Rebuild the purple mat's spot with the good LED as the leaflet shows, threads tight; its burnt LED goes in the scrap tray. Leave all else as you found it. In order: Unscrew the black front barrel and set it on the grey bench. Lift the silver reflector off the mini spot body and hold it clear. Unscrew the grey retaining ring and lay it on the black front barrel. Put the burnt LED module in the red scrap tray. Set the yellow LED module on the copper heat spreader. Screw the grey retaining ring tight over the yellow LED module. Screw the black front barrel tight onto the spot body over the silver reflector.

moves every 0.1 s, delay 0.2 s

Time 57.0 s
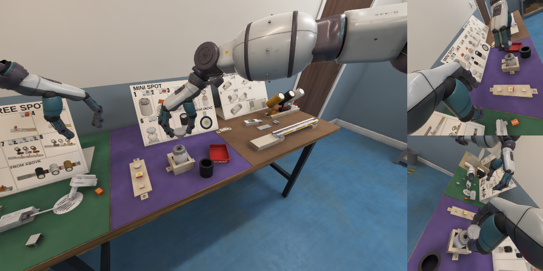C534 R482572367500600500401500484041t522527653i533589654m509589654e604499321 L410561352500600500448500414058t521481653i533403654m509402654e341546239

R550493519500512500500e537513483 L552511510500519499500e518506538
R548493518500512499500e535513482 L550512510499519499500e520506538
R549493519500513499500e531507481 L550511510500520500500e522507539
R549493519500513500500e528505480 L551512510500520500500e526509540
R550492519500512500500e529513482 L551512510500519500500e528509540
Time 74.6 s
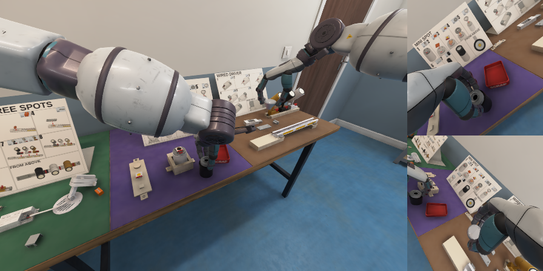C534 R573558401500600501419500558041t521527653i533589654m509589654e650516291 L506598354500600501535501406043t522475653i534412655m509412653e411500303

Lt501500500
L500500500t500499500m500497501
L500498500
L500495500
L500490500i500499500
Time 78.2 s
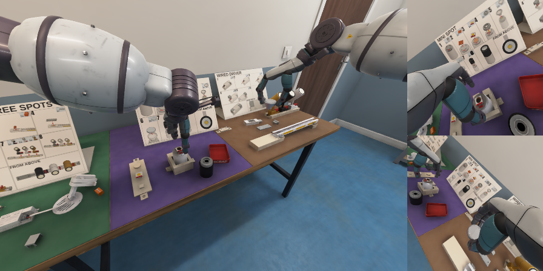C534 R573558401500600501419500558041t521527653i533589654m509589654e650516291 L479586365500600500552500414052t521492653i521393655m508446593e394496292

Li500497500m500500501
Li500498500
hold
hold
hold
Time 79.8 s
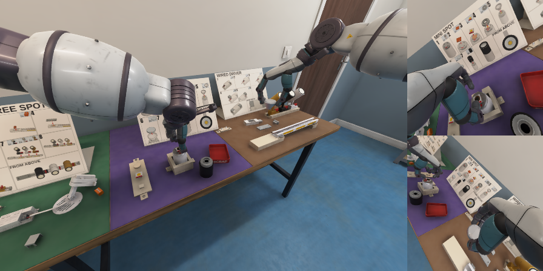C534 R573558401500600501419500558041t522527653i533589654m509589654e650516291 L478591365500600500550500414021t524472633i526414635m508446593e393498293

L500506500t500498499i500502499m500500499
L500505500t500499500i500500499m501500500
L500505500i500501500
L500505500t500499500i500499500m500500501e502499501
L500504500
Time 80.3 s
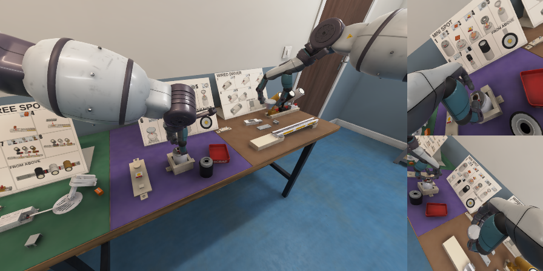C534 R573558401500600501419500558041t522527653i533589654m509589654e650516291 L478594365500600500550500414019t524470633i525415635m509446593e393500294

L500502500
L500502500
L500502500
hold
L500501500
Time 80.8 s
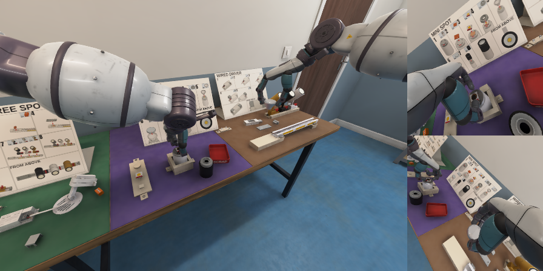C534 R573558401500600501419500558041t522527653i533589654m509589654e650516291 L478595365500600500550500414018t525469633i525415635m508446593e394500295

R500500500 L500501500
L500502500
hold
L500501500
L500501500
hold
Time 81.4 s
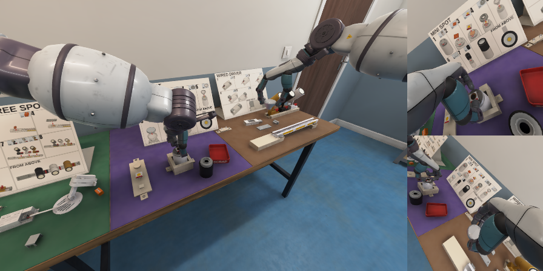C534 R573558401500600501419500558041t522527653i533589654m509589654e650516291 L478596365500600500550500414018t525469633i525415635m508446593e394500295

L500501500
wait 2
L500498500t499500501
Rt499510498 L500496500
L500496500
hold
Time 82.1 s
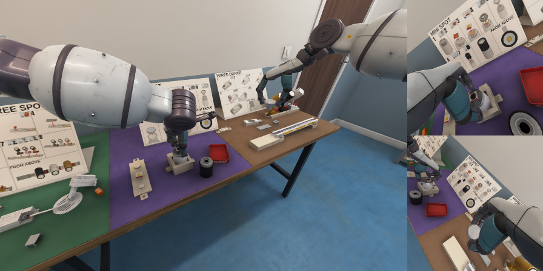C534 R573558401500600501419500558041t522527653i533589654m509589654e650516291 L478596365500600500550500414018t524469633i525415635m508446593e394500295

hold
hold
Lt500496500i500503501
Lt500495500i500504501
Li500505500
Lt501502500i501505500
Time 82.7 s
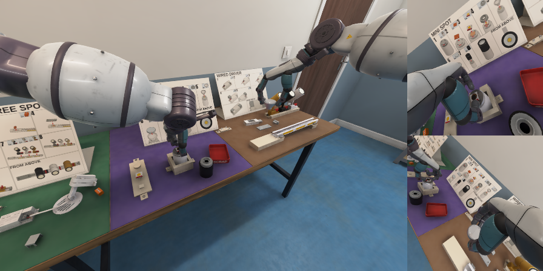C534 R573558401500600501419500558041t521527653i533589654m509589654e650516291 L478595365500600500550500414017t524468634i525415635m508446593e394500295

Li501505500
Li500505500
Li501505500
Li501505500
Li501505500
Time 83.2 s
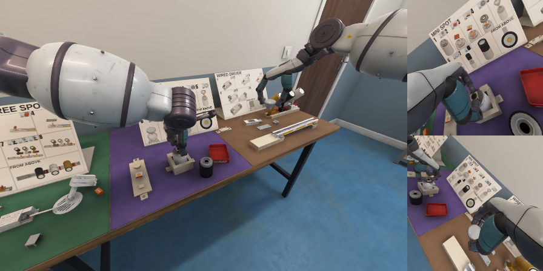C534 R573558401500600501419500558041t521527653i533589654m509589654e650516291 L478595365500600500550500414013t525468634i526423636m508446593e394500295

Lt500498499i500501499m500500499
Lt500496499i500502498m500501496
hold
Rt501510498 L500498500t500496499i501504498m500500496
L499496500i501505498m500500496
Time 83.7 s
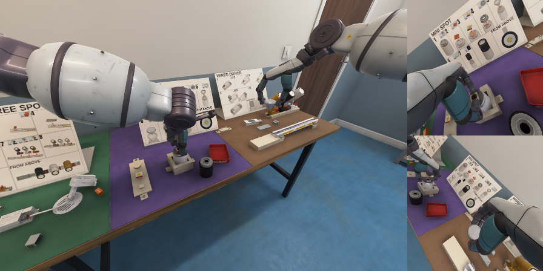C534 R573558401500600501419500558041t521527653i533589654m509589654e650516291 L478595365500600500550500414011t525467633i527426636m508446592e394500295

L500493500m500500496
L500491500t500496499m500500496
L506488502500499500500
L515484507m500500496e515491505
L528486512500498500500e528491512
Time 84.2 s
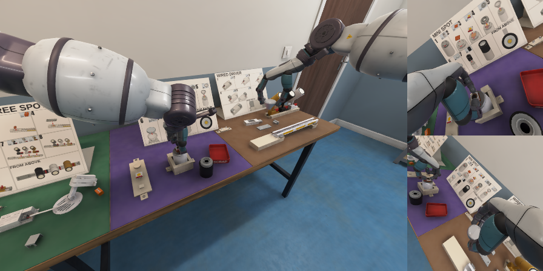C534 R573558401500600501419500558041t521527653i533589654m509589654e650516291 L478592365500600500550500414008t525465634i527426635m509446585e394499294

L540492516500497500500e538496519
L546498519500497500500t500497498m500499498e545502523
L548499520500497500500e546506523
L547500519500497500500e542521525
L546501519501497500500e540524523
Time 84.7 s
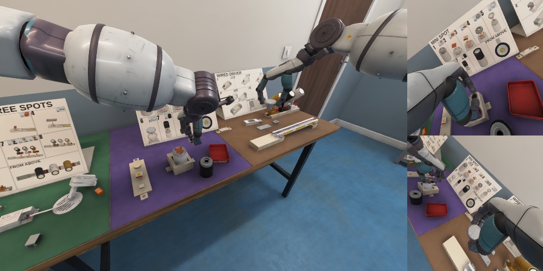C534 R573558401500600501419500558041t521527653i533589654m509589654e650516291 L493587372500600500554500416008t525465634i527426635m509446581e408497301

L541510518501497500500e540520519
L536522515e538519516
Rt502510499 L526533510501499500500e529521513
L513537505501499500500e517520509
L503531502
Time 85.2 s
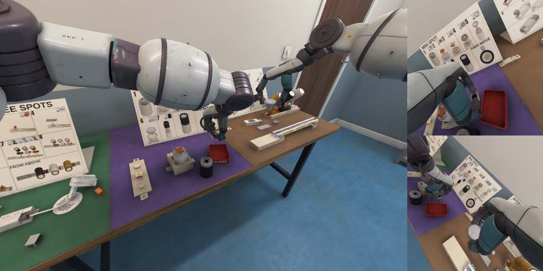C534 R573558401500600501419500558041t521527653i533589654m509589654e650516291 L516591381500600500558500419008t525465634i527426635m509445580e430507312

L500523500
L501513500
L501507500
L500503500
L500502500
